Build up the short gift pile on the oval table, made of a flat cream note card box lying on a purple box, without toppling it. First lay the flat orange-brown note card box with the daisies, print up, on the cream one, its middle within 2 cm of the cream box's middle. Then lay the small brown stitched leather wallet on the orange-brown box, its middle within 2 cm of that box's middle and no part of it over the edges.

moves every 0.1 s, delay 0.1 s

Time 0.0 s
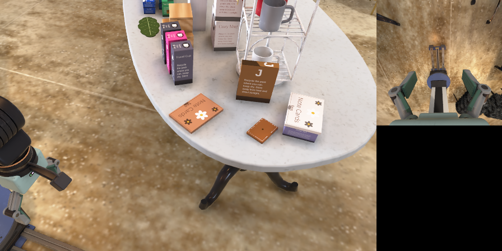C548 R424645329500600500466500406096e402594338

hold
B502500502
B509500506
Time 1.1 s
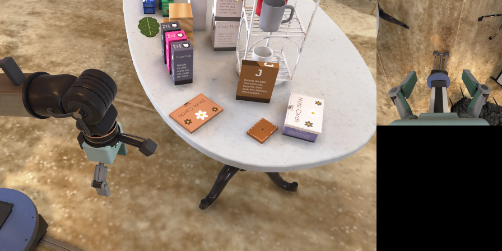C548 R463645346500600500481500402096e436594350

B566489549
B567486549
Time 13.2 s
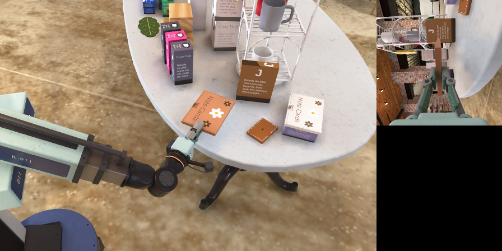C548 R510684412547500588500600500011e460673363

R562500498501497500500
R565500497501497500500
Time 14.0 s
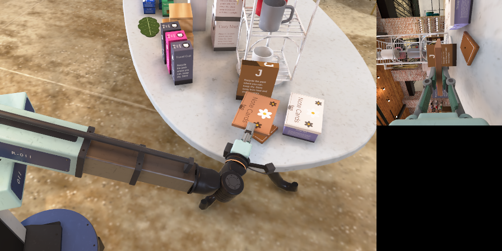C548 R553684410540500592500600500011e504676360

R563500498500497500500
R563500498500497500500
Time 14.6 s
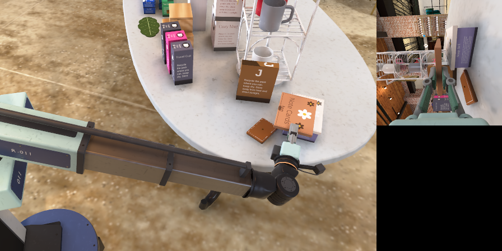C548 R587685410535500594500600500011e540678358

R528513519
R513507510
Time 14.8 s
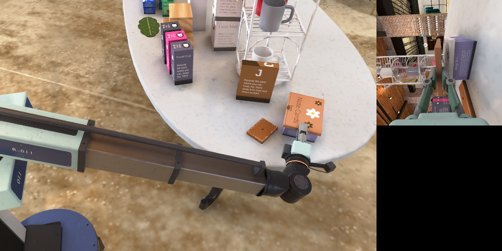C548 R595687414533500594500600500011e550680360

hold
hold
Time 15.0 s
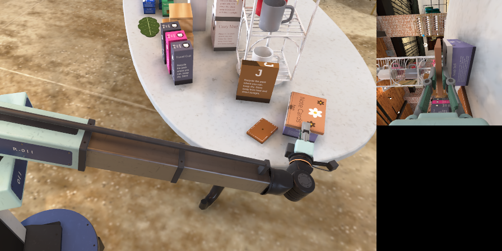C548 R597688415533500594500600500011e554682363

hold
R500500500
hold
R500501500
R499505499
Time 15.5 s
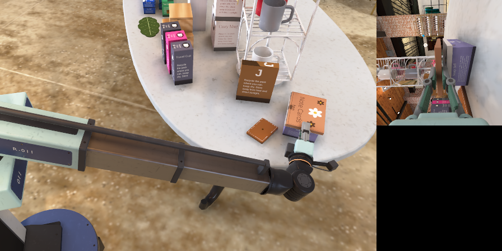C548 R597688415534500594500600500011e553682363

R498510499
R498509499
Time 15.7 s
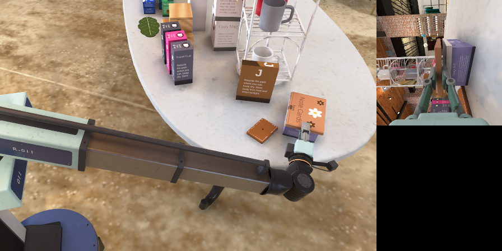C548 R596689415534500594500600500011e553683362

R498505500500500500519
R499501500
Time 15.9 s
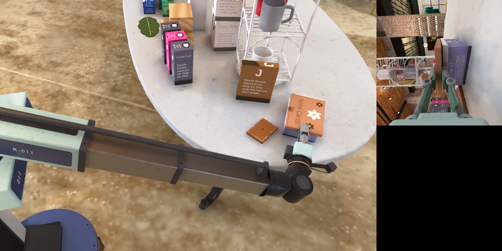C548 R596691415534500594500600500011e553684362

hold
hold
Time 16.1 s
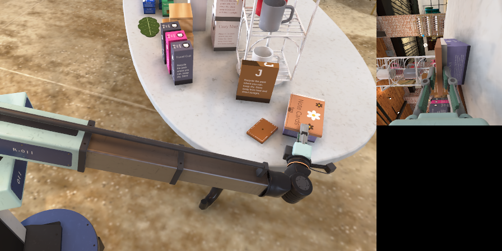C548 R596691415534500594500600500027e553684362

R500501498
R496500487
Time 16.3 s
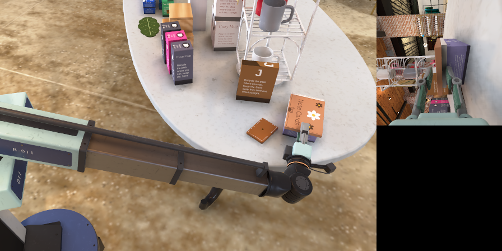C548 R596691415534500594500600500030e553684362

R492498477
R492489478
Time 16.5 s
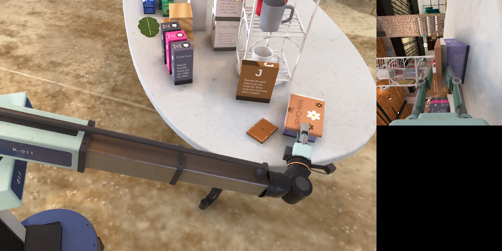C548 R596691414534500594500600500030e552684361

R496481489
R502483504
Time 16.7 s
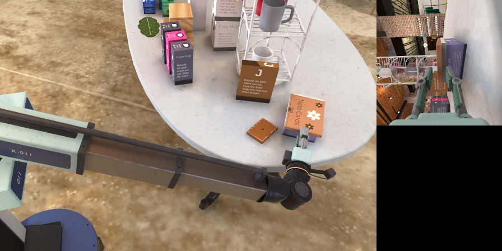C548 R594690409534500594500600500030e551683357

R505491514
R507497520
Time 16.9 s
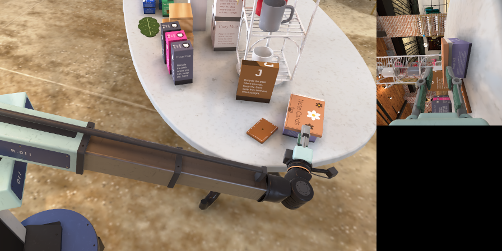C548 R594687409534500594500600500030e551680357

R507499520
R505499514
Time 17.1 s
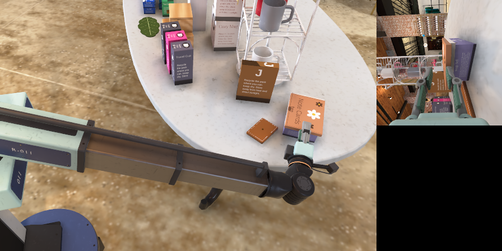C548 R595686412534500594500600500030e552679360

hold
R501500502
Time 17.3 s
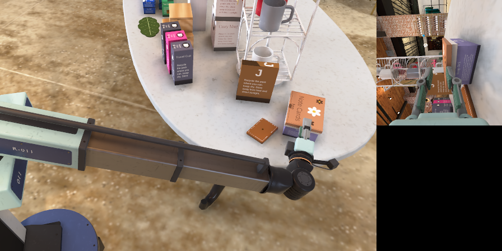C548 R596686416534500594500600500030e553679363

hold
hold
